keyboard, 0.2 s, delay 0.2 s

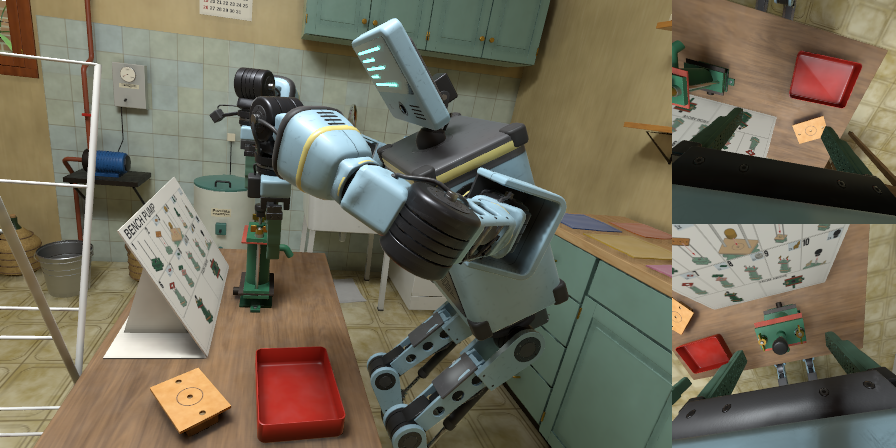R -179 221 939, 0 100 0, -15 0 99, 110. L -86 264 676, 1 100 6, 17 6 -98, 110. Base. Camera 537, 4 32 95, 99 -11 0

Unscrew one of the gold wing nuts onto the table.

L> r1 w1 k1 e1
